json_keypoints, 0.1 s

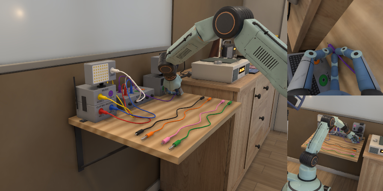R 608 -295 14, 16 -67 -72, -17 70 -69, 7, tips 0 -17 146, 10 3 143, -7 2 142. Base. Camera 17 776 348, 58 -77 -28, -80 -60 0
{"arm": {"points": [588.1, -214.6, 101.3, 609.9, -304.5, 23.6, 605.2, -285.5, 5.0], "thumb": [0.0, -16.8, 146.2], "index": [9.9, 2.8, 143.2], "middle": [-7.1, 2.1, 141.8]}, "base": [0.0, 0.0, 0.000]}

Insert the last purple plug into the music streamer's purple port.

{"arm": {"points": [587.6, -212.4, 116.3, 608.9, -299.8, 36.2, 605.4, -285.8, 22.4], "thumb": [0.0, -17.8, 146.2], "index": [3.0, 3.7, 140.6], "middle": [2.0, -0.4, 136.5]}, "base": [0.1, 0.0, 0.000]}
